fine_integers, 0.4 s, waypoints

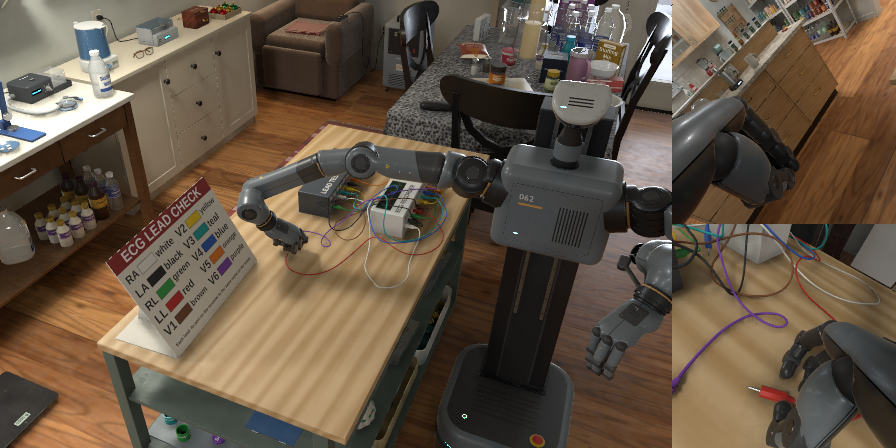R 192 -722 13, -28 -16 -95, -24 97 -10, 12, tips 17 27 107, 26 66 109, 6 44 75, -13 40 66. L 613 139 293, 17 -10 -98, -83 52 -20, 0, tips 15 -42 121, 24 -52 125, 6 -51 125, -13 -51 121. Base. Camera 1496 10 1129, -75 -33 -57, -40 92 0
19191,-72212,1283,3214,-28170,1923,1175,1705,2672,10725,2570,6594,10875,560,4400,7473,-1308,3988,6619,61265,13938,29279,-14784,26505,-2626,0,1529,-4206,12120,2386,-5164,12523,560,-5146,12494,-1293,-5118,12116,0,0,0

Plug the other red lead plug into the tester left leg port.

19219,-72206,-464,3214,-28164,1921,1151,1660,2676,10692,2577,6642,10856,560,4333,7415,-1328,3986,6629,61286,13947,29266,-14786,26505,-2625,0,1618,-4294,12117,2384,-5020,12471,560,-5007,12414,-1264,-5098,12123,0,0,5
